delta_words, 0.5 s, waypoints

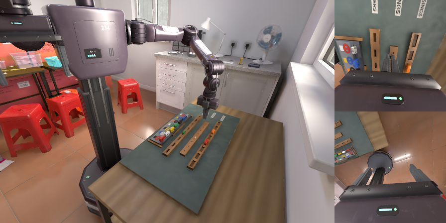R -306 115 354, 0 100 0, -75 0 -66, 110. L 238 465 747, 0 100 -1, 83 -1 -55, 2. Base. Camera 536, 2 50 86, 100 -3 0

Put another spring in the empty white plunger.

R right 0 tipaway 0 L left 75 up 6 away 53 tipaway 0 open 2 B500500500
